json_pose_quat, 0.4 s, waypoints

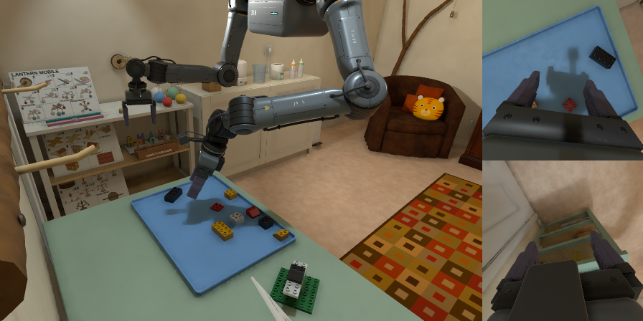R 497 -247 943, 5 5 -100, -100 2 -5, 94. L 440 238 895, 39 -17 -91, -41 -91 -1, 78. Base. Camera 670 964 1357, -42 -79 -45, -89 45 2
{"right": {"position": [0.497, -0.247, 0.943], "rotation": [0.035, -0.700, 0.713, -0.001], "gripper": 0.094}, "left": {"position": [0.440, 0.238, 0.895], "rotation": [0.041, 0.955, -0.204, 0.213], "gripper": 0.078}, "base": [0.000, 0.000, 0.000]}

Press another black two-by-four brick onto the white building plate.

{"left": {"position": [0.471, 0.111, 0.844], "rotation": [0.083, 0.897, -0.384, 0.201]}}
